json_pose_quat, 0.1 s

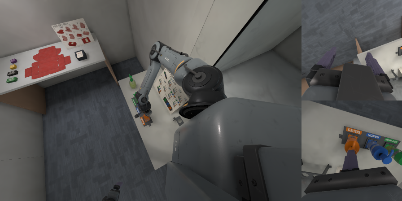R 254 -302 198, 0 0 -100, 87 -50 0, 0. L 315 235 314, 0 0 -100, 0 -100 0, 94. Base. Head -80 66. Camera 170 -59 1071, 7 -40 -91, -98 -18 0
{"right": {"position": [0.254, -0.302, 0.198], "rotation": [0.000, -0.865, -0.501, 0.001], "gripper": 0.000}, "left": {"position": [0.315, 0.235, 0.314], "rotation": [0.000, 1.000, 0.000, 0.000], "gripper": 0.094}, "base": [0.000, 0.000, 0.000], "head": [-1.394, 1.153]}

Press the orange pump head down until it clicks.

{"right": {"position": [0.254, -0.302, 0.197], "gripper": 0.001}, "head": [-1.392, 1.153]}
